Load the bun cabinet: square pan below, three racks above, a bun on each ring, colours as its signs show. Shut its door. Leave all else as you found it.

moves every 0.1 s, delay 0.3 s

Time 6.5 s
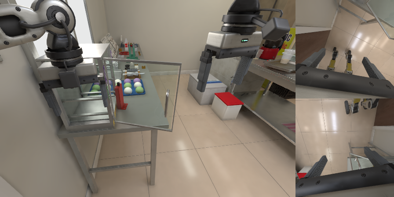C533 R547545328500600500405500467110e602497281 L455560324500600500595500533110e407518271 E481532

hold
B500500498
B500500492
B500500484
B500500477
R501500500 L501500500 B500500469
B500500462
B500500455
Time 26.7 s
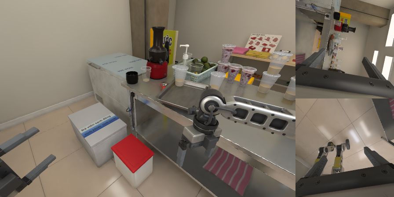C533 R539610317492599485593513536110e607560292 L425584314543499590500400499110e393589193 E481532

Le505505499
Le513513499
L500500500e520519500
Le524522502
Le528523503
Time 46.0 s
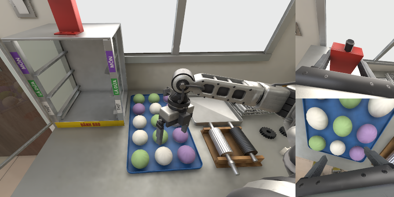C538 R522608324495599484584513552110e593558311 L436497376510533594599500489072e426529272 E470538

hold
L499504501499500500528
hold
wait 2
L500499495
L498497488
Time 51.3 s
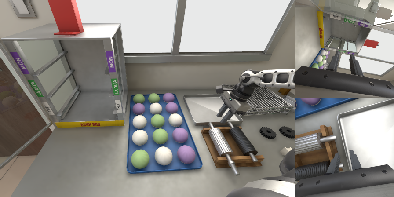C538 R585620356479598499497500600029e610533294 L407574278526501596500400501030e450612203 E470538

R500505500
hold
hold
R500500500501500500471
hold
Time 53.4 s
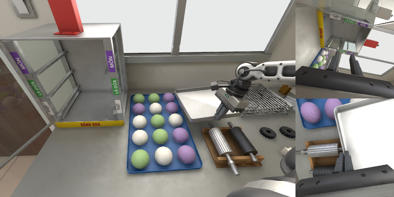C538 R571608346480598495481501598003e612526289 L407574278526501596500400501030e450612203 E470538

R459499472500489501500
R459499472500490501500
R459499472501491501500
R458499473501491501500
R458498474500493501500
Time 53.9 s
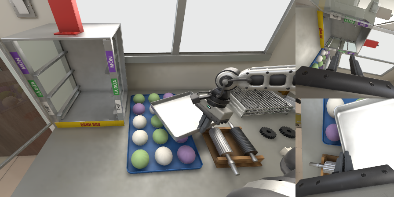C538 R549608330483598490459502591003e611530292 L407574278526501596500400501030e450612202 E470538

R458498474500495502500
R457498473501496502500
R457498474501497501500
R457498474e462537523
R458498474500501502500e456531521
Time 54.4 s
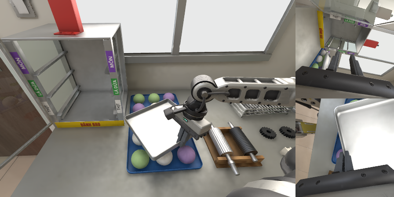C538 R526608315484598487447503585003e604548303 L407574278526501596500400501030e450612202 E470538

R458497473500502502500e452529518
R458498474500504501500
R457498476501506501500
R456497478500507501500
R454497480500508501500
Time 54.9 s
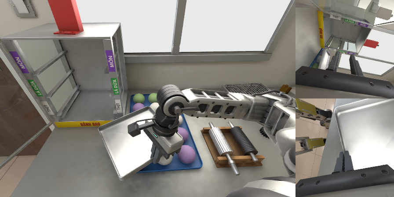C538 R502607300484598486447504585003e581567315 L407574278526501596500400501030e449612203 E470538

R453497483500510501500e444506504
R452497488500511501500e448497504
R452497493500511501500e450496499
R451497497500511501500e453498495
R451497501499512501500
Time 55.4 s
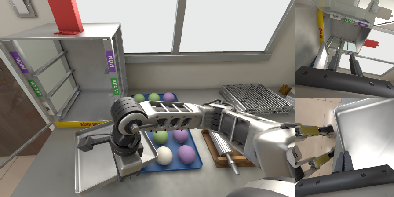C538 R478606289483598487460505592003e550578319 L407574278526501596500400501030e449612203 E470538

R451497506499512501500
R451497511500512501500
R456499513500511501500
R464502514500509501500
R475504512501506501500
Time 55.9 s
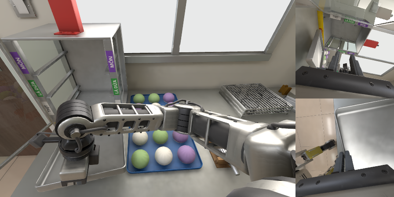C538 R451606288481597488482509598006e525576317 L407574278526501596500400501030e450612202 E470538

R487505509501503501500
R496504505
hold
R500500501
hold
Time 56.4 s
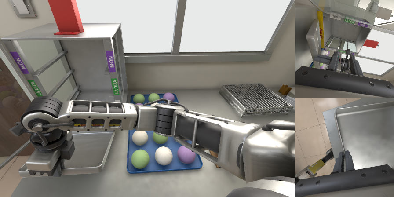C538 R434607294479597489496510599006e513573314 L407574278526501596500400501030e450612202 E470538

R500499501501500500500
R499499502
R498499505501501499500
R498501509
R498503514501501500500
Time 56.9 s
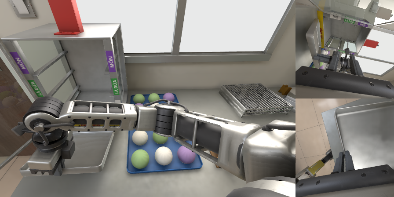C538 R434608294479597489496510599006e514573313 L407574278526501596500400501030e450612202 E470538

R499504519
R499504521502501500500
R499504524
R499505534
R499507547506502500500
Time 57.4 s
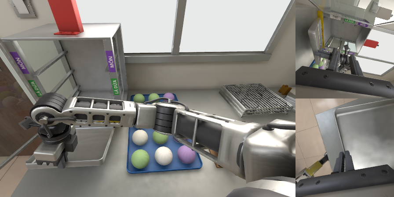C538 R432610301479597489497511599005e514572314 L407574278526501596500400501030e450612202 E470538

R498510559508503500500
R499503501499500500500 B500500500
R500501495
R499502501
hold
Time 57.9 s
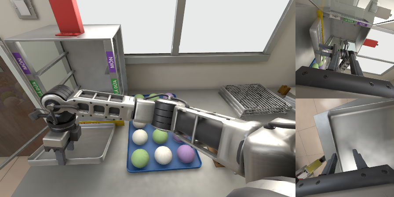C538 R432610308481597482495517598051e513570317 L407574278526500596500400500030e449612204 E470538

hold
hold
R500504515
R500504514
R500504513
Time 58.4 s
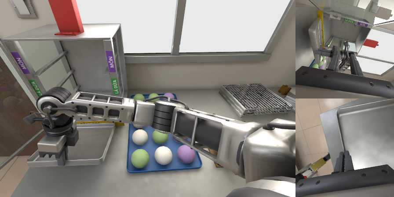C538 R432609302481596478494521598004e513571315 L407574278526500596500400500030e449612203 E470538

R500503512
R500503511
R501503510
R501502509
hold
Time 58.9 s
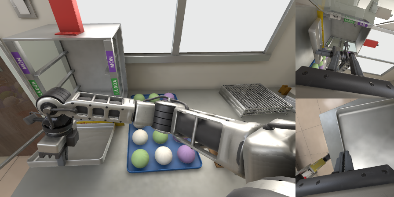C538 R432609302481596479495520598004e513571315 L407574278526501596500400501030e449612203 E470538

R501502507
R501502507504500500500
R501504505504500500500
R501507502505500500500
R502513499507500501500
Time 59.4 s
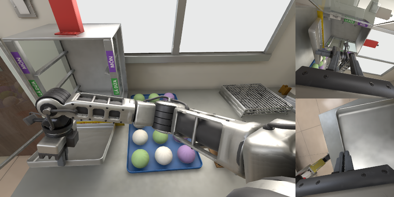C538 R432609301481596481495519598004e513571315 L407574278526501596500400501030e449612203 E470538

R502517497508500501500
R502520497508500501500
R501521496508500501500
R501521495508500501500
R501519495507500500500
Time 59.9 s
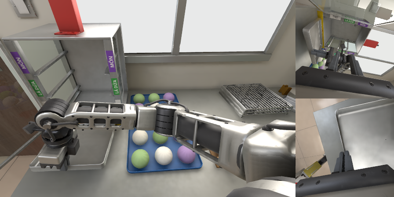C538 R432615300480597490496510599003e514573314 L407574278526501596500400501030e449612203 E470538

R501514495506500500500
R501509497504500500513
R500504498
hold
R500501500
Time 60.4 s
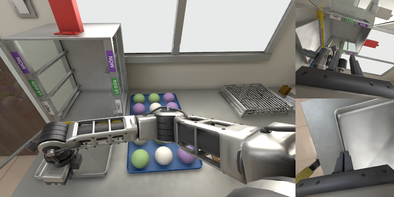C538 R433626298479598501496498600003e515577312 L407574278526501596500400501030e450612202 E470538

R500501500
R500504500
R500507500
R500508500
R500507500
hold
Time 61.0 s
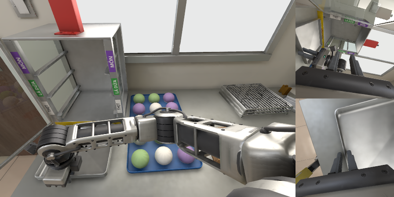C538 R433627297479598502496497600016e515578311 L407574278526501596500400501030e449612203 E470538

R501505500500501500484
hold
R501505500
hold
hold
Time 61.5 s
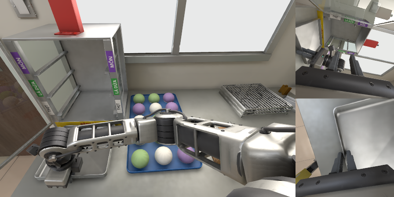C538 R433628297479598503497496600003e515578311 L407574278526501596500400501030e449612203 E470538

R501505501501500500500
R501505501503500500500
R501505502506500500500
R501504502508500500500
R501504503509500500500
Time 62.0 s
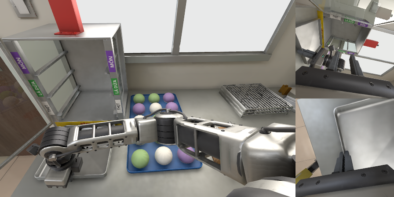C538 R433628297479598502497497600003e515578311 L407574278526501596500400501030e449612203 E470538

R501504504510500500500
R501503504511500500500
R501503505510500500500
R501503505508500500500
R501503504506501500500
